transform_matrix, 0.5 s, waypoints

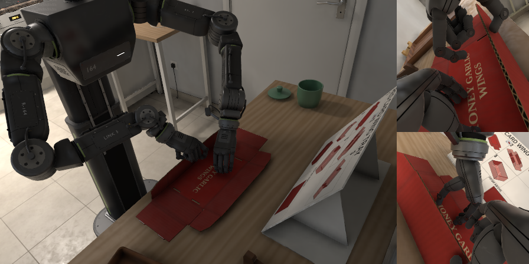R 462 -15 51, 13 6 -99, 89 43 14, 28, tips 13 11 90, 13 67 91, 5 36 62, -8 34 55, -18 33 50. L 521 48 15, 1 -1 -100, -34 94 -1, 45, tips 12 -11 104, 18 -68 106, 3 -68 105, -10 -68 102, -23 -69 92. Base. Camera 956 -490 682, -55 57 -61, 77 63 -10
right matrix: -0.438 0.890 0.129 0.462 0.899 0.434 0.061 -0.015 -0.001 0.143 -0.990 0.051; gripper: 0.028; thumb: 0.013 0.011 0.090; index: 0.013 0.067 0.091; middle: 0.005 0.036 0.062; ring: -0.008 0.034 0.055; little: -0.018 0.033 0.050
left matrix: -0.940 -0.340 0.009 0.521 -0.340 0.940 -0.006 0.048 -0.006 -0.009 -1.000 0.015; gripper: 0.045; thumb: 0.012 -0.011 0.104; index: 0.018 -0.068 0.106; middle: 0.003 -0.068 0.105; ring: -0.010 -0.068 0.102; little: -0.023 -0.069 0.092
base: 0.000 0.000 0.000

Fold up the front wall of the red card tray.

right matrix: -0.331 0.934 0.134 0.500 0.944 0.327 0.046 -0.059 -0.001 0.142 -0.990 0.031; gripper: 0.027; thumb: 0.010 0.011 0.089; index: 0.013 0.068 0.092
left matrix: -0.942 -0.337 -0.003 0.519 -0.337 0.942 0.004 0.048 0.001 0.005 -1.000 0.000; gripper: 0.030; thumb: 0.012 -0.016 0.104; index: 0.017 -0.068 0.106; middle: 0.004 -0.068 0.106
